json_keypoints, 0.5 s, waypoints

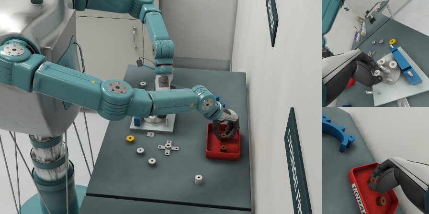R 671 -79 27, 0 1 -100, 87 50 0, 14, tips 14 31 124, 24 60 126, 6 60 125. L 447 3 43, 0 -1 -100, -21 98 -1, 14, tips 14 -32 124, 23 -61 125, 6 -60 125. Base. Camera 600 -1296 1062, -9 79 -61, 99 12 0
{"right": {"points": [671.4, -79.9, 147.0, 656.8, -87.7, 27.0, 686.1, -70.7, 27.1], "thumb": [14.3, 31.1, 124.2], "index": [24.2, 59.6, 125.7], "middle": [6.1, 60.4, 124.9]}, "left": {"points": [446.9, 3.3, 162.7, 443.8, 19.4, 42.6, 450.9, -14.1, 42.8], "thumb": [14.2, -31.5, 123.7], "index": [23.5, -61.1, 125.3], "middle": [6.1, -60.4, 124.5]}, "base": [0.0, 0.0, 0.000]}

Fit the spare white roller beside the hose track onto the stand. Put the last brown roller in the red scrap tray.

{"right": {"points": [672.0, -80.2, 146.4, 650.9, -91.7, 26.4, 692.8, -67.4, 26.5], "thumb": [14.2, 22.7, 124.2], "index": [24.4, 70.5, 125.8], "middle": [6.1, 69.2, 124.9]}, "left": {"points": [447.8, 2.5, 161.5, 442.2, 27.8, 41.6, 452.9, -22.3, 41.5], "thumb": [14.0, -21.3, 123.8], "index": [23.6, -72.3, 125.4], "middle": [6.2, -72.3, 124.6]}}
